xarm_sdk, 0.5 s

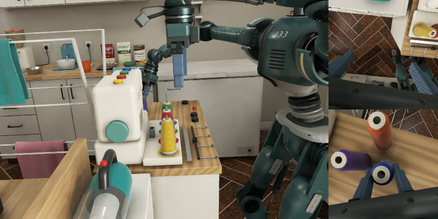R 577 -369 84, 39 16 -91, 38 -93 0, 38. L 501 306 328, 0 0 -100, -26 -96 0, 110. Base. Camera 619 960 480, -10 -94 -33, -99 13 -5
right.set_servo_cartesian([577.2, -369.3, 84.1, -179.8, -24.9, 22.1])
right.set_gripper_position(296)
left.set_servo_cartesian([501.4, 305.9, 328.2, -179.9, 0.2, -15.2])
left.set_gripper_position(850)
base.move(0.0, 0.0, 0.0)

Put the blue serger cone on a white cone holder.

right.set_servo_cartesian([576.0, -366.4, 169.9, -179.9, -25.0, 22.2])
right.set_gripper_position(262)
left.set_servo_cartesian([501.4, 306.0, 328.2, -179.9, 0.2, -15.2])
base.move(-0.1, -0.1, 0.0)
